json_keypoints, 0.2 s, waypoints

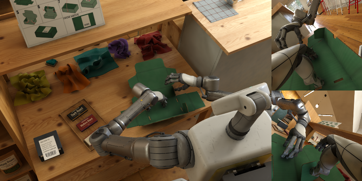R 616 -66 86, 32 61 -73, 33 65 69, 70, tips 11 7 134, 25 93 135, 6 94 135, -11 94 131. L 539 50 18, 1 -1 -100, -15 99 -1, 79, tips 11 -3 134, 25 -98 135, 7 -99 135, -11 -99 131. Base. Camera -277 500 1433, 55 -21 -81, -29 -95 5
{"right": {"points": [577.3, -139.2, 172.9, 600.9, -95.5, 54.7, 630.9, -37.3, 116.6], "thumb": [11.5, 7.3, 133.9], "index": [25.2, 93.5, 135.2], "middle": [6.3, 93.7, 135.4], "ring": [-11.1, 94.1, 131.3]}, "left": {"points": [537.1, 50.8, 137.8, 531.4, 99.0, 17.4, 545.9, 1.1, 18.2], "thumb": [10.9, -3.3, 133.8], "index": [24.7, -98.1, 135.2], "middle": [6.6, -98.9, 134.9], "ring": [-11.0, -99.0, 131.3]}, "base": [0.0, 0.0, 0.000]}

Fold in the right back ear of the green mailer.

{"right": {"points": [595.7, -109.9, 167.0, 611.9, -69.3, 46.7, 637.6, -6.2, 104.6], "thumb": [11.5, 9.1, 133.9], "index": [25.2, 93.7, 135.2], "middle": [6.3, 93.8, 135.5], "ring": [-11.1, 94.3, 131.3]}, "left": {"points": [536.0, 52.8, 128.9, 530.7, 94.5, 8.8, 543.1, 11.1, 8.9], "thumb": [11.8, -8.1, 133.7], "middle": [7.4, -94.6, 135.5], "ring": [-10.9, -98.8, 131.2]}, "base": [0.5, 0.0, 0.000]}
